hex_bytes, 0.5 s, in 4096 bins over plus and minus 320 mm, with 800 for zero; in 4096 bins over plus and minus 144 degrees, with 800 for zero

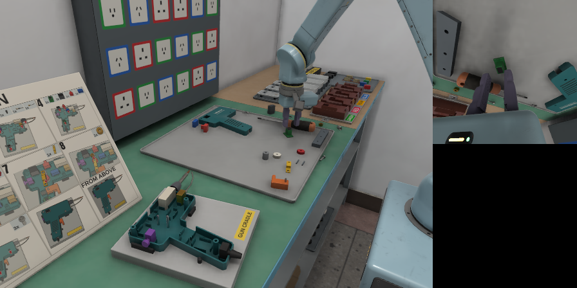R 215 365 846, 0 100 0, -97 0 -23, 25. Base. Camera 414, 1 46 89, 100 -1 0

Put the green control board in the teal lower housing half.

7FE7F4861800800800A7F800800800
